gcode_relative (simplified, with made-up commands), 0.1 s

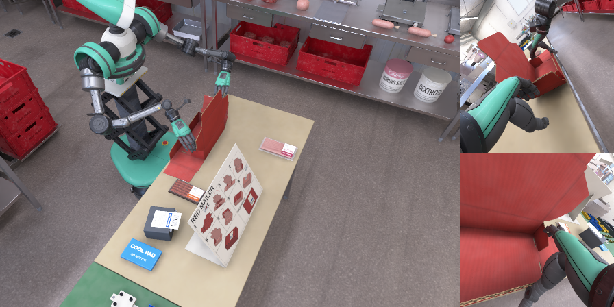R 548 -211 853, 14 6 -99, 86 -51 9, 96, tips 16 -37 106, 21 132 106, 4 130 109, -13 131 104, -31 125 83. L 561 117 913, 4 -22 -97, -17 96 -22, 55, tips 15 -12 125, 21 -81 125, 4 -82 125, -13 -83 122, -28 -84 109. Base. Camera 1221 -1162 2119, -27 59 -77, 90 43 1

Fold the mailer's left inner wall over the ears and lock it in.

T2 G91 G1 X1.2 Y-10.7 Z6.3 A0.8 B0.4 C-1.5 S54.9
